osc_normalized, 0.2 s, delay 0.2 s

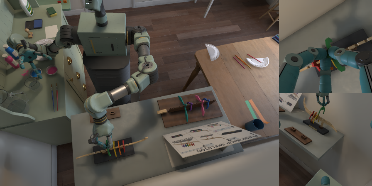R 266 -363 260, 74 67 -7, 65 -74 -19, 142, tips 0 -82 147, 71 41 147, -71 41 147. L 694 44 219, 60 13 -79, 20 -98 -1, 1, tips 0 14 146, 6 -3 145, -5 -3 145. Base. Camera 796 158 1017, -43 6 -90, 3 100 5

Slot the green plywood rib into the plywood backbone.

[0.000, 0.000, 0.000, 0.000, 0.000, 0.000, -1.00, 0.000, 0.000, 0.000, 0.000, 0.000, 0.000, 0.000, 0.000, 0.000, 0.000, -0.001, -0.075, 0.000, 0.000, 0.000, 0.98, 0.000, 0.000, 0.000, 0.000, 0.000, 0.000, 0.000, 0.000, 0.000, 0.000, 0.000, 0.000]
